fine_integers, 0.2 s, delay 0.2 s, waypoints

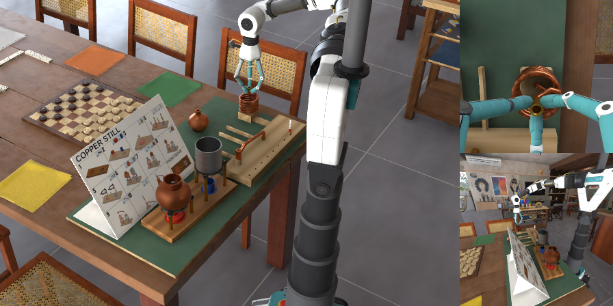R 383 -618 143, 0 0 -100, -73 -69 0, 10, tips 0 -11 199, 10 6 199, -10 6 199. Base. Camera -121 1396 1496, 22 -75 -63, -96 -28 0
38336,-61756,14316,-28836,12454,17,1034,0,-1148,19862,1019,614,19883,-964,595,19913,0,0,0

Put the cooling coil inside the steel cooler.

38355,-61778,16585,-28761,12676,107,0,0,14,19443,-504,-273,19223,515,-285,19248,-3,47,1
